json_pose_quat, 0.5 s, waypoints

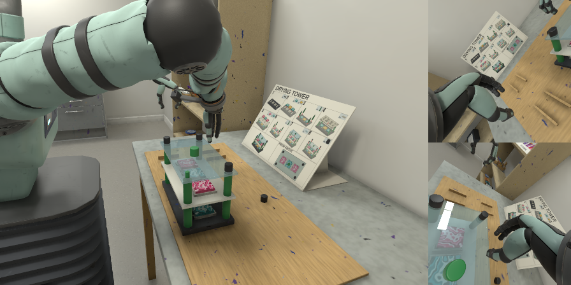R 489 -64 192, -1 0 -100, 62 79 0, 30, tips 13 18 105, 20 61 105, 5 61 105. L 439 235 211, 1 0 -100, -98 19 -1, 37, tips 12 -14 104, 20 -64 105, 5 -64 105. Base. Camera 228 -714 450, 35 86 -37, 93 -37 3
{"right": {"position": [0.489, -0.064, 0.192], "rotation": [0.004, -0.326, -0.945, 0.000], "gripper": 0.030, "thumb": [0.013, 0.018, 0.105], "index": [0.020, 0.061, 0.105], "middle": [0.005, 0.061, 0.105]}, "left": {"position": [0.439, 0.235, 0.211], "rotation": [0.002, -0.638, 0.770, -0.003], "gripper": 0.037, "thumb": [0.012, -0.014, 0.104], "index": [0.020, -0.064, 0.105], "middle": [0.005, -0.064, 0.105]}, "base": [0.000, 0.000, 0.000]}

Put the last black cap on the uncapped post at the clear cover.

{"right": {"position": [0.602, -0.144, 0.103], "rotation": [0.002, -0.248, -0.969, -0.001], "gripper": 0.031, "thumb": [0.012, 0.018, 0.105]}, "left": {"position": [0.439, 0.234, 0.211], "index": [0.020, -0.063, 0.105]}}
